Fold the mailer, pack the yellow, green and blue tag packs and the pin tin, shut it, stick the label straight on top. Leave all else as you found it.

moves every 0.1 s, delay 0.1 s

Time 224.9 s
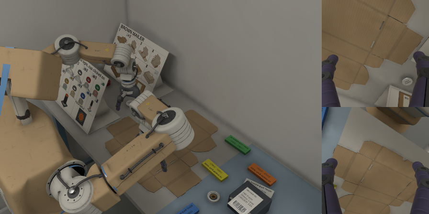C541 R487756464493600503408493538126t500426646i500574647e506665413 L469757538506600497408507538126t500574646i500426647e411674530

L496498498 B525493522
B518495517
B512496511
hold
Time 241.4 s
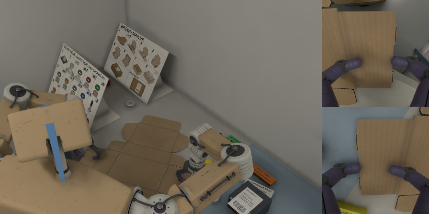C541 R530799468491600503406491533043t500469632i500529630e557708421 L418799506509600497406509533045t500533631i500471631e366705494

R494493500499500497500 L503492498501500503500
R494490501498500494500t500508497e488489514 L504490498503501506500t500491497
R492488501497500491500t500508496e479484521 L506488497504501509500t500491497
R490486502496499488500e470479527 L508487496504500512500t500490497
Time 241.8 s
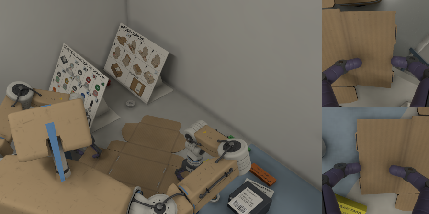C541 R529797468498600501406498533043t500469632i500529630e555706423 L419796506502600500406502533045t500532631i500471631e369702494

R487484504495499484500t500509495e458475533 L512485494505500516500t500490496
R484484505494500481500t500510495e447476536 L515485493506500518500t500489496e565487479
R482486505494500482500t500511494e442481534 L517487493506500518500e566488472
R483490505495500485500e447489526 L516491493506501514500t500488496e557495471
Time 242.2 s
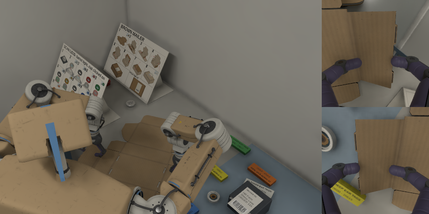C541 R526791469522597492408524532045t500467632i500529630e539696435 L422791505478597507408477532045t500532631i500471631e389697489

R487495503t500512494e466495515 L512495495504501508500t500488496
R492499502500499498500e487501506 Lt500488496
Rt500511496
Rt500510498 L502503498
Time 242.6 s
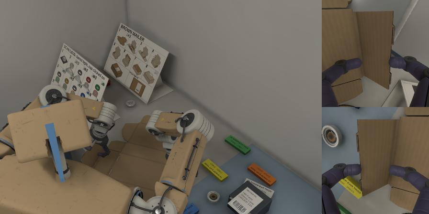C541 R524788470533594489412535531042t500470628i500529630e525692442 L424788504467594512411465530041t500528628i500471631e403695481

Lt500492499
hold
Rt500509499 Lt500492500
R496502500t500506500i500503500 L502502498t500496501i500505500
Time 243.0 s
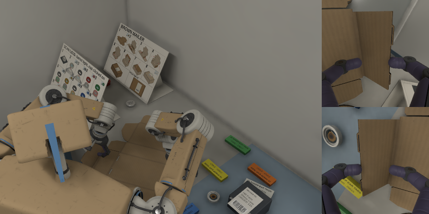C541 R524788470533594489412535531042t500471628i500529630e525692442 L424788504467594512411465530041t500528628i500471631e404695481

R500500499t500505500 L499501499t500500501
R505497498t500505500 L494498500t500500501i500505500
R512492499502501502500t500504500 L488493501t500500501i500505500
R516486502504502505500t500497501 L484488499499500498500i500505500e483486505
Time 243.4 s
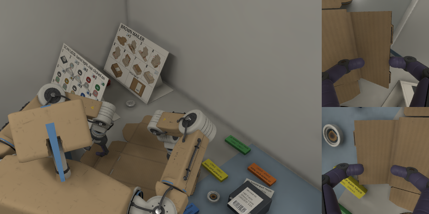C541 R526788470532594489411534531040t500475629i500532630e527692441 L423788505468594512411466531036t500529630i500476631e402694482

R513483517509505512500t500493501 L489487484498500495500i500505500e478480504
R509483533514508518500t500493501 L497488468497500491500i500505500e474482505
R507483540517509521500 L504492462496503490500i500505500e476490506
R507484543518509523500 L508496462495506489500i500505500e481494505
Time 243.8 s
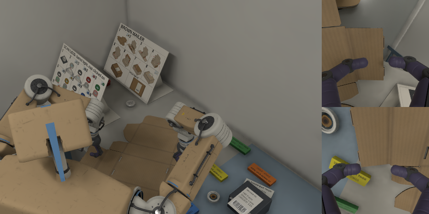C541 R530781481512599503410510543047t500469630i500532630e538689433 L420783496477597509409476533031t500529630i500482631e392687484

R505487541517509522500 L513502466495512490500i500505500e489500504
R504491541516509521500 L516508469495518491500i500505500e496509505
R502501538514508521500 L517511472496522492500i500505500e500514506
R499509536513507520500 L518512473496523492500i500505500e503514505
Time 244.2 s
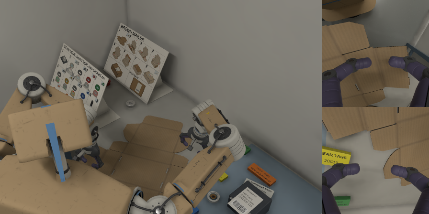C541 R532777500482595526420470552048t500468630i500532630e548694427 L427785482493600506416491553025t500529631i500487631e387686486

R497515533512506519500 L518513473496523492500i500505500e505512503
R496518533511506520500 L518514472497524491500i500505500
R496518532510506519500 L517513474497522491500t500505502i500505500
R496517530510505517500 L516511477497520492500t500502501i500503498
